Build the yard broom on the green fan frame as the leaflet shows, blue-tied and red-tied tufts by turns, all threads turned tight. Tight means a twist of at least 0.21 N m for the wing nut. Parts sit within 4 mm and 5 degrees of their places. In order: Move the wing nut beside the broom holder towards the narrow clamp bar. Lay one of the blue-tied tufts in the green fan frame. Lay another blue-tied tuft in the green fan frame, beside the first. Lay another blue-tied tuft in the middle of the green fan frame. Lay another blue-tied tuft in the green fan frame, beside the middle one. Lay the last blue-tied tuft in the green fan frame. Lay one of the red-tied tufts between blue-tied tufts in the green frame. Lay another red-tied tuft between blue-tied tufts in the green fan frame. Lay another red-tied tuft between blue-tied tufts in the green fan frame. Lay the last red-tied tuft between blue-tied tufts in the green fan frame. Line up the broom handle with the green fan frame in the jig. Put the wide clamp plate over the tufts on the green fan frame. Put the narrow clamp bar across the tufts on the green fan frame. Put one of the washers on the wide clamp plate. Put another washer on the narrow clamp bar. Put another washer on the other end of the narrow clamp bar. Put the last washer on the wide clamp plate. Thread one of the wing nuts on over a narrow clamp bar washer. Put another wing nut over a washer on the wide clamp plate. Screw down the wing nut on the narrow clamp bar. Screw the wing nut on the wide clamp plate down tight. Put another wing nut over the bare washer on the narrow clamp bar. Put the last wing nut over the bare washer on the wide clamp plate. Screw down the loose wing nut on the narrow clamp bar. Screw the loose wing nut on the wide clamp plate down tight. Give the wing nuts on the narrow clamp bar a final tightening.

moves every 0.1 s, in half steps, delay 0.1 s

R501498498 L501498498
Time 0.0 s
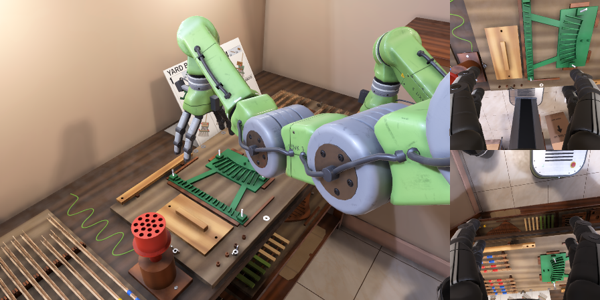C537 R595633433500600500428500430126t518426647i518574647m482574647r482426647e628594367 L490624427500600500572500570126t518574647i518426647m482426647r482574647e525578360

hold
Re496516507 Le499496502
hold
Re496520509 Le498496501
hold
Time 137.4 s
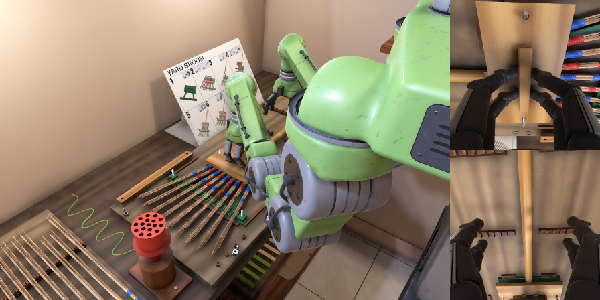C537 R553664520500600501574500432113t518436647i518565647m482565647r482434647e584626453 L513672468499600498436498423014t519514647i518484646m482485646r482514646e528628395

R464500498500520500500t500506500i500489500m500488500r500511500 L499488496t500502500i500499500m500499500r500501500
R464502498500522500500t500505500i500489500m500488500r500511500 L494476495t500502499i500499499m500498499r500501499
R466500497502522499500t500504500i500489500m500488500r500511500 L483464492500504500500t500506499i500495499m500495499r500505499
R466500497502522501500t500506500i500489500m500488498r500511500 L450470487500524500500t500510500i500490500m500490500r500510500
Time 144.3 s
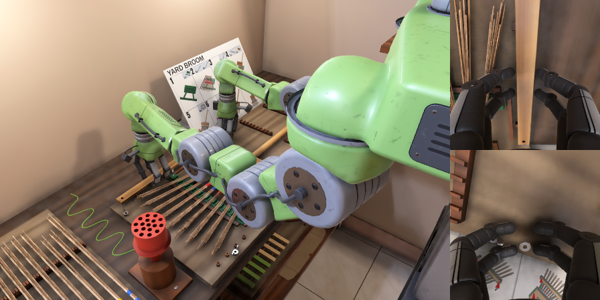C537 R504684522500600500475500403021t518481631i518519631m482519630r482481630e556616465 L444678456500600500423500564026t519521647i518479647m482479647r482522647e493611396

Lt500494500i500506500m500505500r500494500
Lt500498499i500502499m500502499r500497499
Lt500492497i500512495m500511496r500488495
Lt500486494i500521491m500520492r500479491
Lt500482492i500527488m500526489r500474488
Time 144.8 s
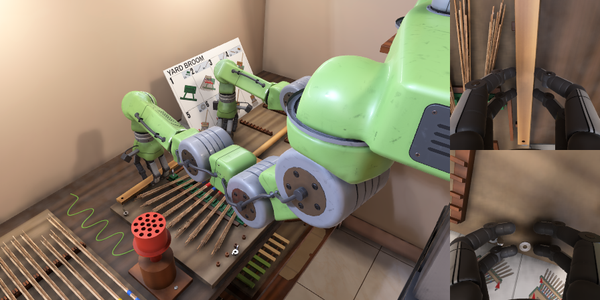C537 R504684522500600500475500403022t518481630i518519630m482519630r482481630e556616465 L444679456500600500423500564022t519519647i518481647m482481647r482519647e493611396

L501496498m500525489r500475489
L501484498
Rt500500501r500499501 L503468497
Rm500500501 L507450494
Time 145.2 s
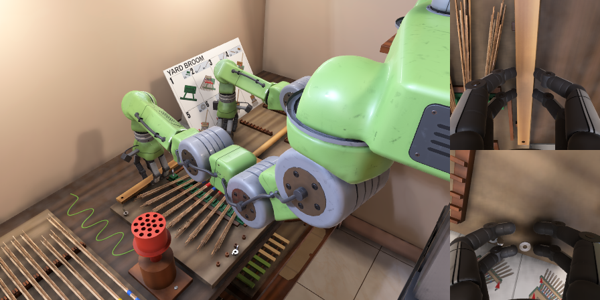C537 R504684522500600500475500403022t518481630i518519630m482519630r482481630e556616465 L444676456500600500423500564020t519518646i518482647m482482646r482518647e493610396

L516442489500494500500
L543460477498468501500
L571482465498440501500
L583496457499422498500
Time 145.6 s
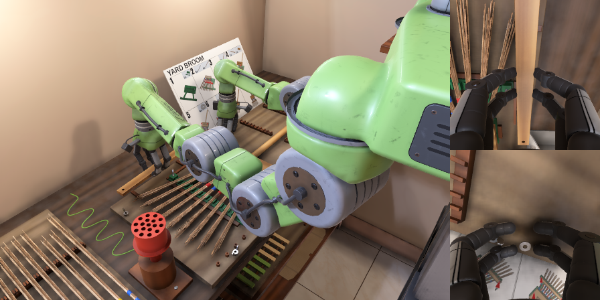C537 R504684522500600500475500403022t518481631i518519631m482519631r482481631e556615465 L450667453499600500414499551020t519518646i518482647m482482646r482518647e500614390

Rt500501500 L581500458499416498500
Rr500499500 L578502461499414498500
L577502463499414498500
Rm500500499 L576502461497416497500
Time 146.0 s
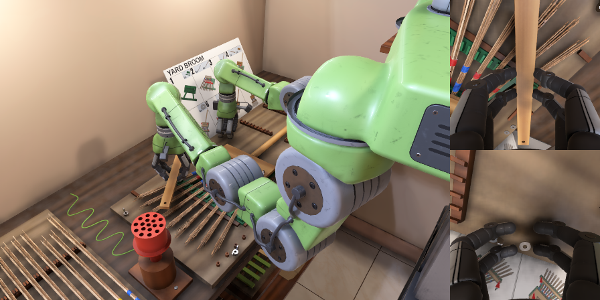C537 R504684522500600500475500403021t518481631i518519631m482519631r482481631e556615465 L465667445499600501400499501020t519518646i518482647m482482646r482518647e509622383

L576502461497416497500
L573502464499422496500
Rt500499500 L569502465499432498500
Rm500500501 L556502471498448499500
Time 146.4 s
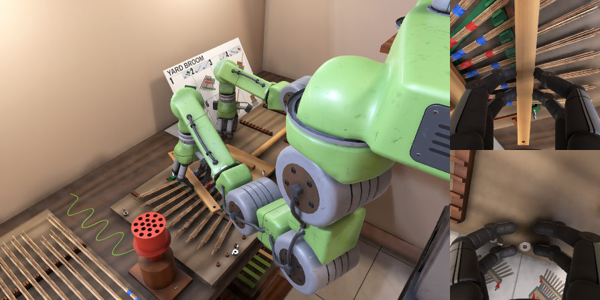C537 R504684522500600500475500403021t518482631i518519631m482519630r482481631e556615465 L480667437499600501417500444020t519518646i518482647m482482646r482518647e518630374

L540502480498464499500
L522500489499482498500
L507500496499494498500
L501500498
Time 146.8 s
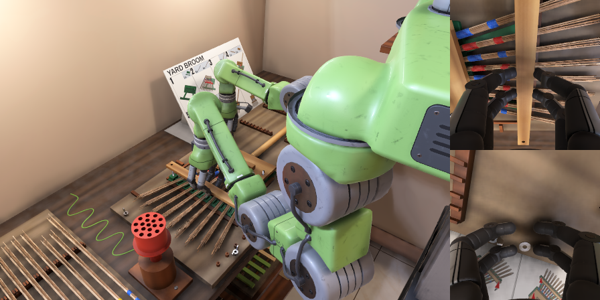C537 R504684522500600500475500403022t518481631i518519631m482519631r482480631e556615465 L489667433499600501436500423020t519518646i518482647m482482646r482518647e523632369

Rr500500501
L501500498
L501504498
L501508498502500501500
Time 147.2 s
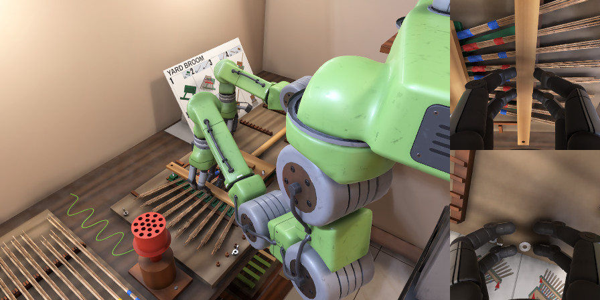C537 R504684522500600500475500403022t518481631i518519631m482519631r482481631e556615465 L489668433500600500436500423020t519518646i518482647m482482646r482518647e523632369

L501510498
L501508498e499502498
Re497498503 L499510498e501496498
L499512498e499500498
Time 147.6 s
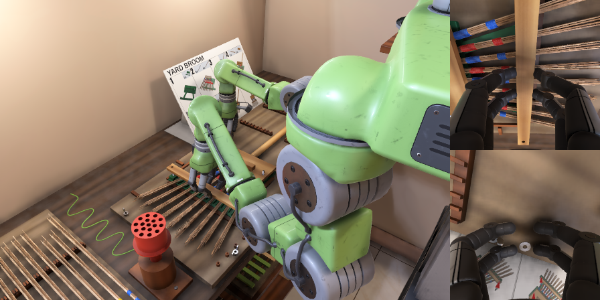C537 R504684522500600500475500403022t518481631i518519631m482519631r482481631e556615465 L489670433499600501436500423020t519518646i518482647m482482646r482518647e524633368

L501516498e499508498
L501518498e501510498
L501518498e502508499
L502516499
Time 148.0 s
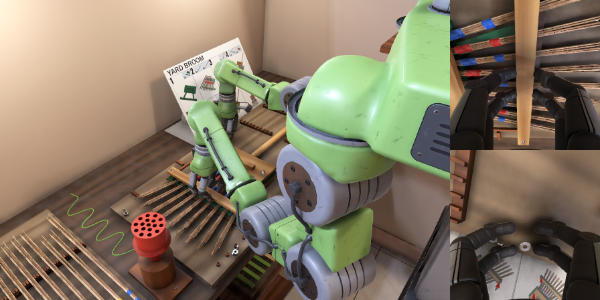C537 R504684522500600500475500403022t518481631i518519631m482519631r482481631e556616465 L489673433499600501436500423020t519518646i518482647m482482646r482518646e524635367

hold
Rm500501500r500501500
Rr500501500 L499500498
Rr500501500
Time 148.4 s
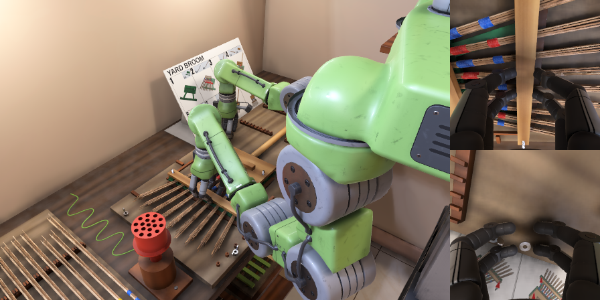C537 R504684522500600500475500403022t518481631i518519631m482519631r482481631e556616465 L489675433499600501436500423020t519518646i518482647m482482646r482518646e524636367

Rr500499500
Rr500499500 Lt500488495i500520492m500519492r500482493
Lt500496499i500507498m500507498r500493498
Rm500499500 L501498498t500501500i500499500m500499500r500501500
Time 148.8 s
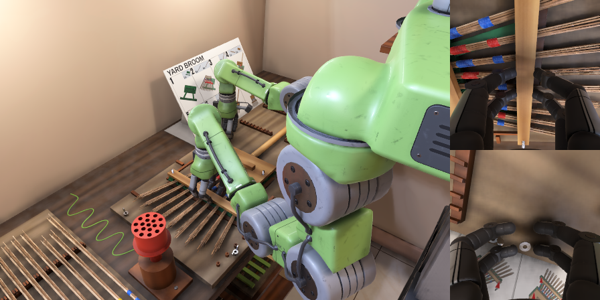C537 R504684522500600500475500403022t518481631i518519631m482519631r482481630e556616465 L489675433499600501436500423021t519518646i518482647m482481646r482518647e524636367

L501494498t500501500i500499500m500499500r500501500
L499492498t500502500i500498500m500499500r500502500
L499482498t500502500i500498500m500498500r500502500
L501472498t500505500i500494500m500495500r500505500
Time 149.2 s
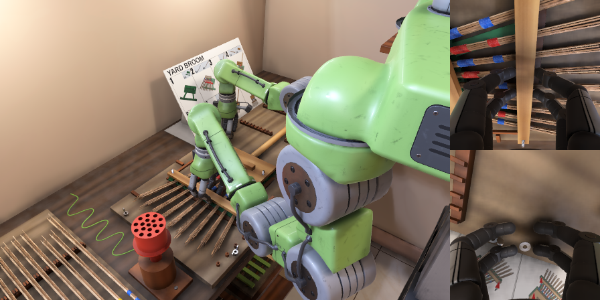C537 R504684522500600500475500403022t518481631i518519631m482519630r482481630e556616465 L489674433499600501436500423026t519521647i518479647m482479647r482521647e524635367

Rt500501500 L501462498i500495500m500495500
Rm500501500 L501458498i500497500
L500462500
L502472499
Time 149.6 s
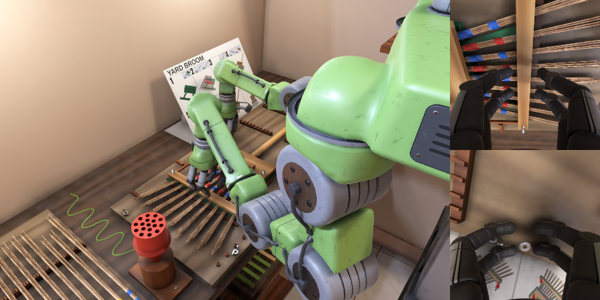C537 R504684522500600500475500403021t518481630i518519630m482519630r482481630e556616465 L489666433499600501436501423035t519525647i518474647m482475647r482525647e524631368

L501484498
hold
Rt500499500
hold
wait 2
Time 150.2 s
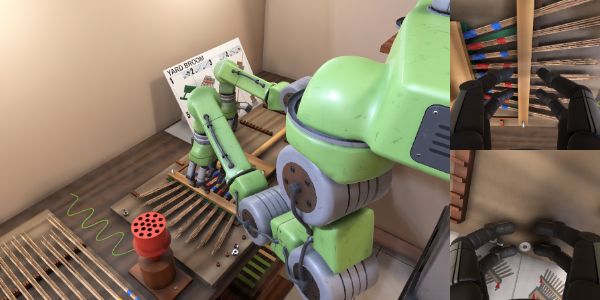C537 R504684522500600500475500403022t518481630i518519630m482519630r482481630e556616465 L489664433499600501436500423035t519525647i518474647m482474647r482525647e524628368

Rr500500501 L500500500
hold
Le500480500
Re499502502 Le501480498
hold
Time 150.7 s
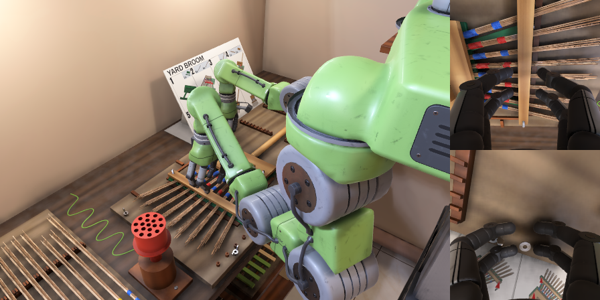C537 R504684522500600500475500403022t518481630i518519630m482519630r482481631e556616465 L489664433499600501436500423035t519525647i518474647m482474647r482525647e524628368

hold
Rr500499501 Lt500503501i500498501m500498501r500503501
Lt500514504i500486503m500486503r500514503
Lt500531504i500469503m500469503r500532503
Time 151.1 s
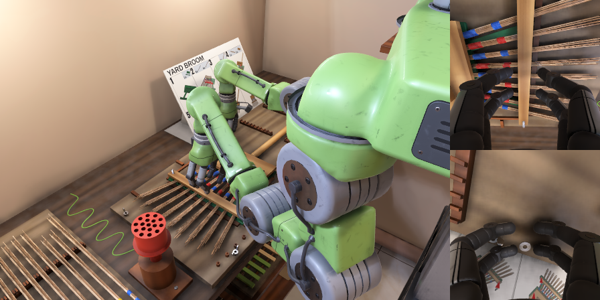C537 R504684522500600500475500403022t518481630i518519631m482519630r482481631e556616465 L489664433499600501436500423042t519529648i518471648m482471648r482529648e524626367

Lt500538501i500461500m500459500r500541500
Lt499532497i500464496m500464496r500536496
Lt499519496m500478496
Lt500512496i500489497
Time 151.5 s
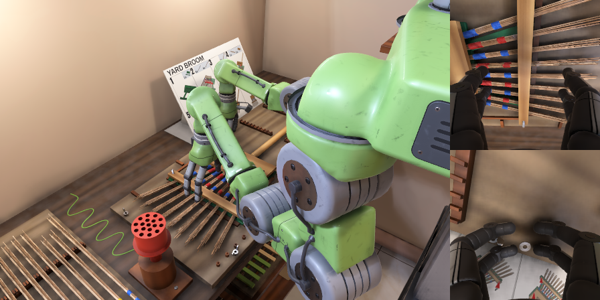C537 R504684522500600500475500403022t518481630i518519631m482519630r482481631e556616465 L489664433499600501436500423123t518569648i518430648m482429648r482570647e524626367

hold
Lt500504499
Lt500499500r500501500
Rt500505500i500495500m500495500r500505500 Lt500488501i500506500m500506500r500494500
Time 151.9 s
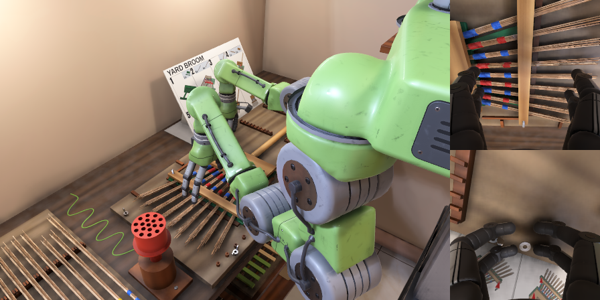C537 R504684522500600500475500403022t518481630i518519631m482519630r482481631e556616465 L489664433499600501436500423126t518576646i518426646m482426647r482574646e524626367

Lt500486500i500512500m500512500r500488500
Ri500495500r500505500 Lt500488500i500512500r500487500
Rt500503500i500495500m500495500r500505500 Lt500492500i500511500m500510500r500488500
R501500498t500503500i500495500m500495500r500505500 Lt500494500i500511500m500511500r500488500
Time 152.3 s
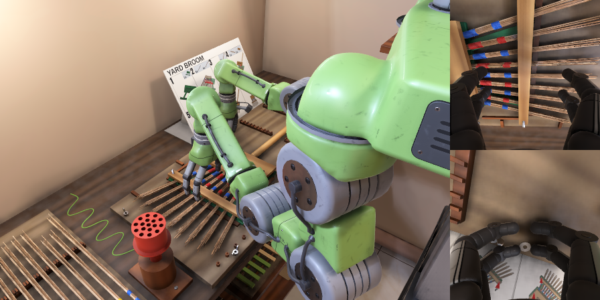C537 R504685522500600500475500403013t518485630i518514630m482515630r482486630e556616465 L489664433499600501436500423107t518561647i518438647m482437647r482561647e524626367

Ri500495500r500505500 Li500511500m500511500r500488500
Rt500503500i500495500m500501500r500500499 Lt500496500i500511500m500510500r500488500
Rt500504500i500495500m500500499r500500499 Lt500494500i500511498m500511500r500488496
Rt500504500i500495500 Lt500492500i500512494m500511496r500488491
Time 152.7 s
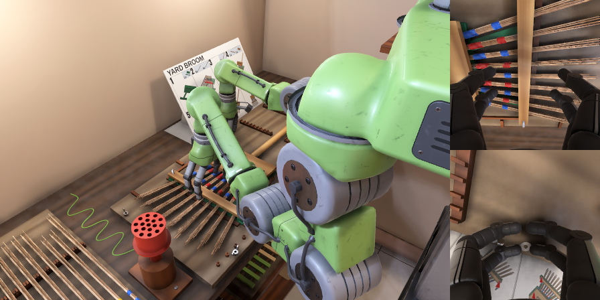C537 R504684522500600500475500403002t518490630i518508630m482514631r482487630e556616465 L489664433499600501436500423086t518554647i518452646m482451647r482546646e524626367

Rt500504500 Lt500492500i500512489m500511492r500487486
Rt500503500 Lt500491498i500513486m500512486r500489488
Rt500504500 Lt500491494i500511489m500511487r500489492
Rt500499500m500499500r500501500 Lt500491491i500510494m500511491r500490497
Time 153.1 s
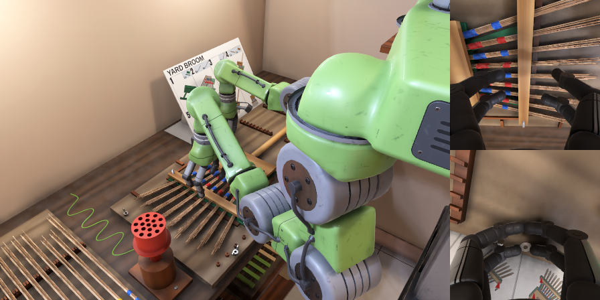C537 R504684522500600500475500403000t518493631i518506631m482514630r482487630e556616465 L489664433499600501436500423058t518543645i518469633m482467634r482530632e524626367

Rt500501498i500496497m500496498r500504498 Lt500491488i500509498m500510496r500494499
Rt500501498i500494497m500495498r500505498 Lt500489489i500505500m500509499r500495500
Rt500503498 Lt500490493i500505500m500505500r500495500
Lt500492497i500505500m500505500r500495500
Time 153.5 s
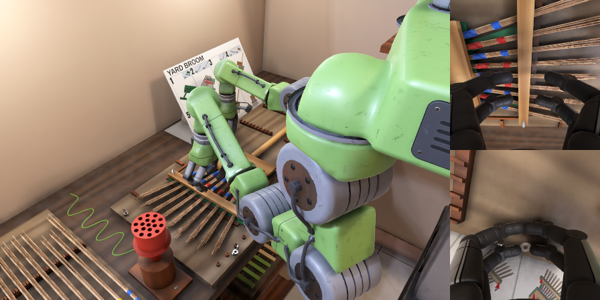C537 R504685522500600500475500403000t518492630i518504630m482514630r482487630e556616465 L489664433499600501436500423037t518530632i518477631m482477631r482523631e524626367

Lt500493499m500504500
Lt500494500
hold
Lt500496500
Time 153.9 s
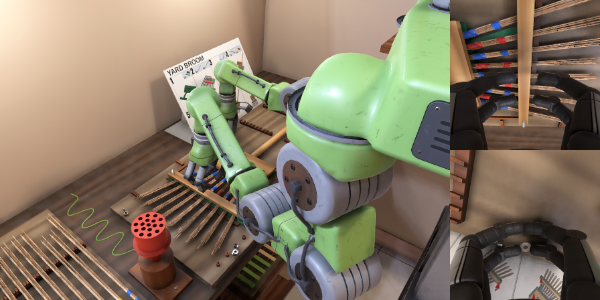C537 R504685522500600500475500403000t518492630i518504630m482514630r482487630e556616465 L489664433499600501436500423026t518523631i518481631m482481631r482519631e524626367

Lt500500499i500503499m500503499r500497499
R501496498t500501500i500498499m500497499r500503499 L507500496500502500500t500497498i500506497m500506497r500494497
R501488498 L518500491500504500500t500500499i500501500m500501500r500499500
R501478498 L527500486500504500500t500498501i500498501m500498501r500502501
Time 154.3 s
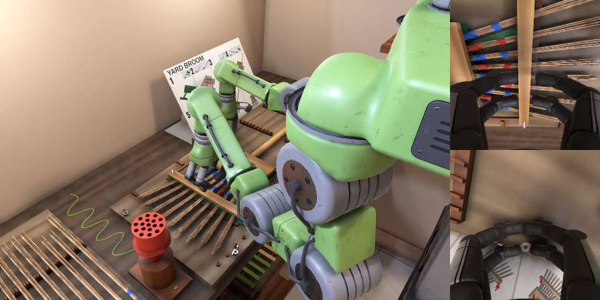C537 R504684522500600500475500403000t518492630i518505630m482514630r482487630e556616465 L491664432499600501435500424019t518520630i518485629m482485629r482515629e525626366

R501470498t500501499 L530502483500506500500
R501456498 L530502483500506500500t500499501
R501438498 L528504483500506500500
R497432484500490500500 L528504483498508501500
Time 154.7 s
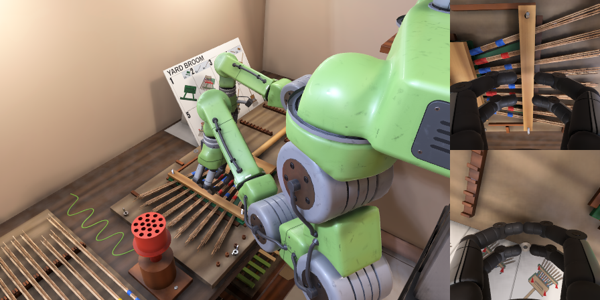C537 R504675522500600500475500403000t518492630i518505630m482514630r482487631e556613465 L497665429499600501432500427021t518519631i518482631m482481631r482519631e528627362

R495442462500470500500 L528502483498508499500
R492462444500448500500 L530502483499508498500
R493482440500432500500 L531502485500508500500
R491496440499424498500 L529502485500508500500
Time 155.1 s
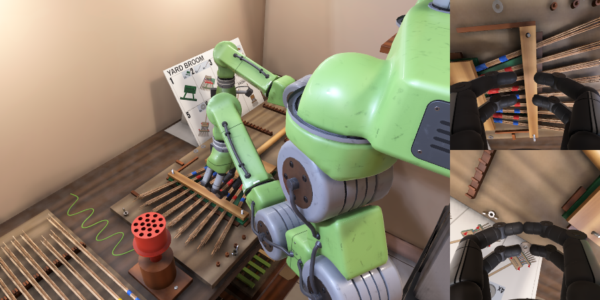C537 R502666512499600501509501400000t518492630i518505630m482514630r482487631e558614458 L503665426499600501428500431021t518519631i518481631m482481631r482519631e531628358

R492500444499422498500 L529502485499506498500
R493500446500420500500 L531504485499508498500
R493500448500420500500 L531502485500508500500
R493500446499422498500 L530502483500508500500
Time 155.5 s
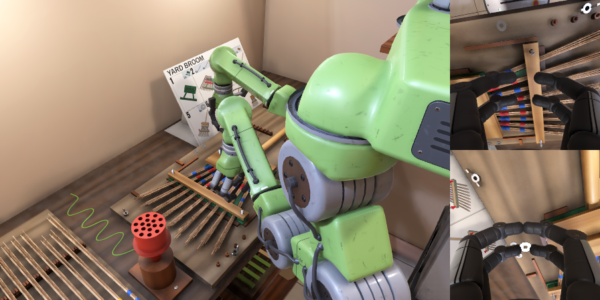C537 R500667501499600501563501422000t518492630i518505630m482514630r482487631e559619452 L509666423499600501424500435021t518519631i518481631m482481631r482519631e534628353

R493498446499424498500 L528502483500508500500
R493498446500426500500 L529504485500508500500
R492500450500434500500 L529504485499508498500
R494500458499448498500 L531504485498508499500
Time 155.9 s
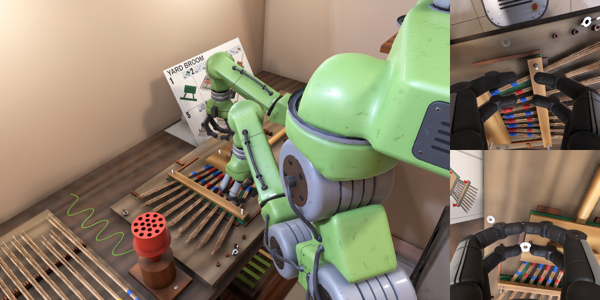C537 R498667490500600501594501465000t518492630i518505630m482514630r482487631e559622446 L515667420500600501420500440021t518519631i518481631m482481631r482519631e536629349

R497498468498464499500 L531502485500508500500
R498498480498478501500 L529502485500506500500
L529502485499506498500
R501500498500498500500 L531502485499506498500
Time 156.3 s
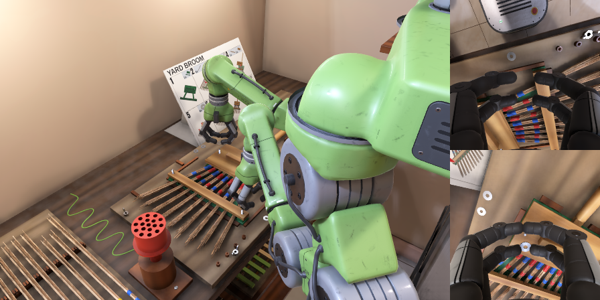C537 R497667485500600500599500483000t518492630i518505630m482514630r482487631e559623444 L521667416500600501417500444021t518519631i518481631m482481631r482519631e537630345

L531502485500508500500
L529504485498506501500
L529506485498506501500
L529510485500506500500
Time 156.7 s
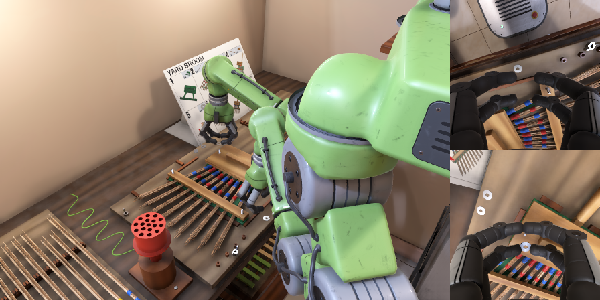C537 R497667485500600500599500484000t518492630i518505630m482514630r482487631e559623444 L527668413499600500415500448021t518519631i518481631m482481631r482519631e538630341

L525514486
L520520490
L511526495
L506530498
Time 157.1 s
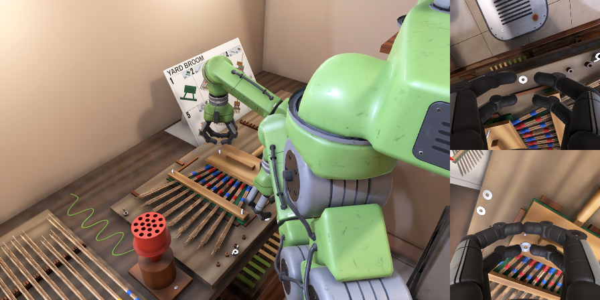C537 R497667485500600500599500483000t518492630i518505630m482514630r482487631e559623444 L531673411500600500414500449021t518519631i518481631m482481631r482519631e539634338

L502530499
L501530498
L501530498
L501522498
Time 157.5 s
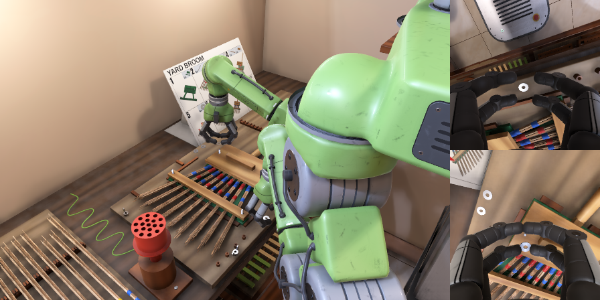C537 R497667485500600500599500483000t518492630i518505630m482514630r482487631e559623444 L531679411500600500414500449021t518519631i518481631m482481631r482519631e539638338

L502510499
hold
hold
hold
R501510502 L502508499
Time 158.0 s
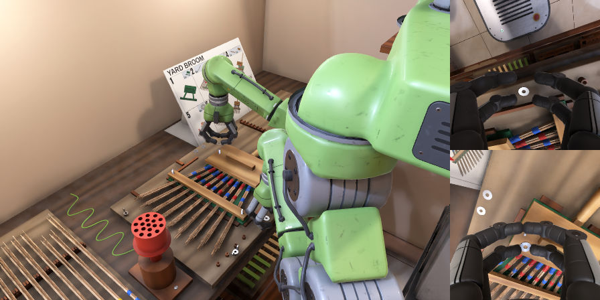C537 R497667485500600500599500483000t518492630i518505630m482514630r482487631e559623444 L531681411500600500414500449021t518519631i518481631m482481631r482519631e539639337

R501520504 L502518499
R503524503 L502518499
R503522503 L500512500
R502518499 L502508499
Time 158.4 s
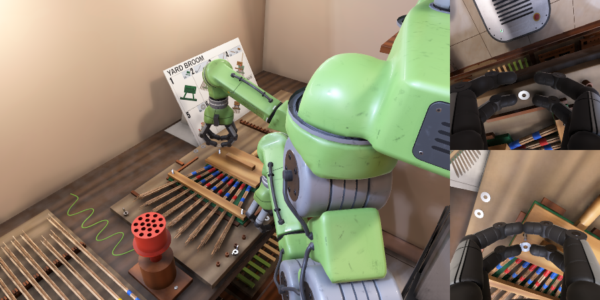C537 R497671486500600500599500483000t518492630i518505630m482514630r482487631e559626444 L531684412500600500414500449021t518519631i518481631m482481631r482519631e539641337

R502510499 L502506499
R501510498
R501512498
R500516500
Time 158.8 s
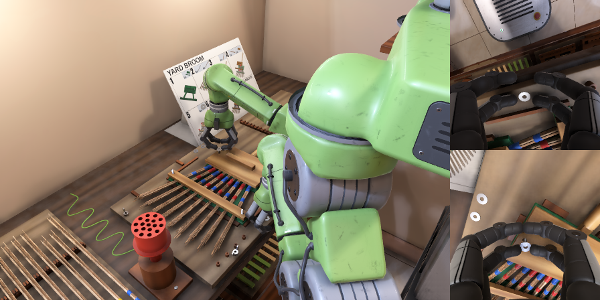C537 R497674486500600500599500483000t518492630i518505630m482514630r482487630e560627444 L531684412500600501414500449021t518519631i518481631m482482630r482519630e539641337

R502520499 Lm500499501
R502512499
Lm500498501
hold
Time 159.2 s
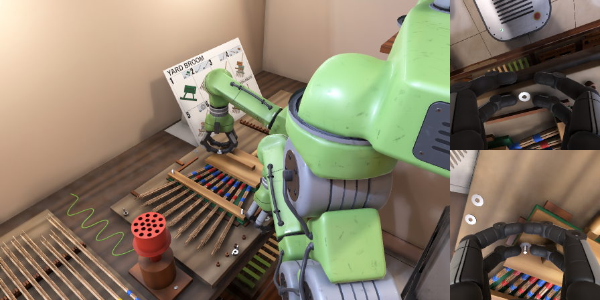C537 R497677487500600500599500483000t518492630i518505630m482514631r482487631e560629444 L531684412500600501414500449021t518519631i518481631m482482630r482519630e539641337

hold
Rt500500499i500500499m500498499r500502499 Lt500495500i500505500m500504501r500496501
Rt500495500i500506500m500501499r500499499
Rt500490501i500512500m500504500r500496500 Lt500495500i500505500r500495501
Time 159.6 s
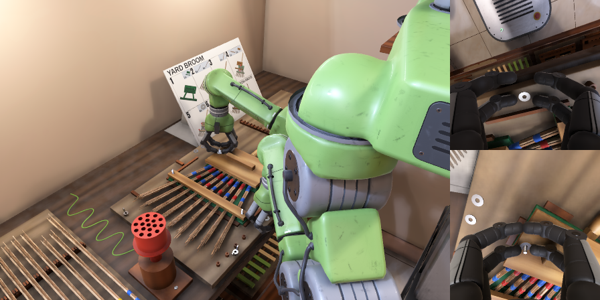C537 R497677486500600500599500483000t518491630i518505630m482514631r482487631e560629444 L531684412500600501414500449017t518516631i518483631m482483630r482518630e539641337

Ri500513500m500505500r500494500 Lt500497500i500505500m500505500r500495500
Ri500510501 Lt500497500i500505500m500505500r500495500
Lt500497500i500505500m500505500r500495500
Lt500496500i500505500m500500501r500499500
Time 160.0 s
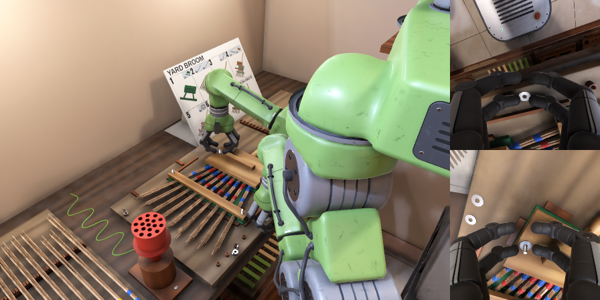C537 R497677486500600500599500483020t518482631i518518630m482518630r482481630e560629444 L532684412500600501414500449007t518512631i518489631m482486631r482514631e539641337

Rt500499499i500501500 Lt500496500i500505500m500500499r500500499
Lt500496500i500505500
Lt500496500
Lt500500499i500501499m500501500r500499500
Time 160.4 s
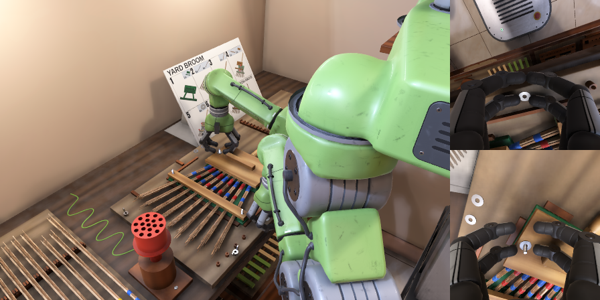C537 R497677487500600500599500483022t518481630i518519631m482519630r482481630e560629444 L532685412500600501414500449000t518507631i518494631m482486630r482514630e539642337

Lt500499498i500503497m500503499r500497499
L501498496
R501496498 L501490496i500504498m500504499r500496499
L501482498
R501494498 L502478499i500503499
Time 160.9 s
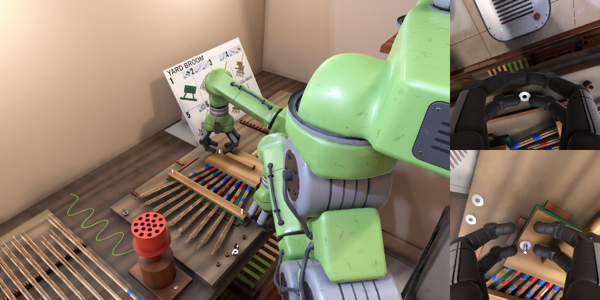C537 R497677486500600500599500483022t518481630i518519631m482519630r482481630e560629444 L531683411500600500414500449000t518508630i518495630m482486630r482514630e539641337

R502486499 L502468499
R500468500 L500452500
R494462502500510500500 L489440499500496500500
R483466505500526500500 L468436497499486498500
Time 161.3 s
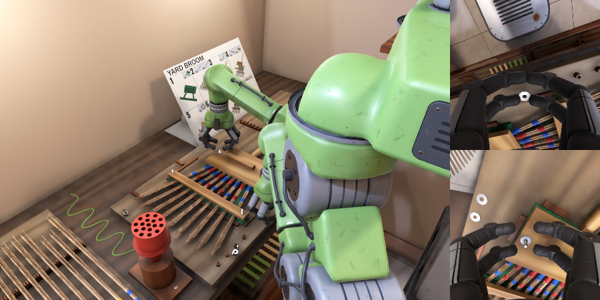C537 R496671487500600500598500481022t518481630i518519631m482519630r482481630e559626444 L531673412500600500414500448000t518508630i518495630m482486631r482513631e539635339

R475476507500546500500 L449450496500474500500
R474486510500564500500 L439474497500460500500
R476494509500574500500 L441494496498458501500
R477496507500576500500 L453500497498468501500
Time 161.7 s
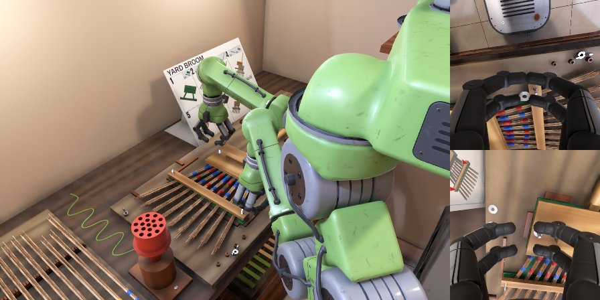C537 R491668489500600500581500441022t518481630i518519631m482519630r482481630e554619447 L519667411501600500430501429000t518508630i518495630m482486631r482513631e538631342

R481498506501576502500 L472498498501482502500
R481498506501576502500 L491498496501492502500
R481498506501578502500 L499500498
R479498506500578500500 L502500499
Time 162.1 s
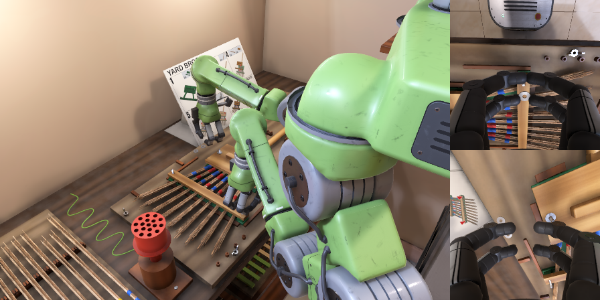C537 R486668491500600500537500407022t518481630i518519631m482519630r482481630e551614449 L515667411500600500436500423000t518508630i518495630m482486631r482513631e538631343

R479500508500578500500
R478502509501576502500
R477518507501560502500
R479542506501534502500
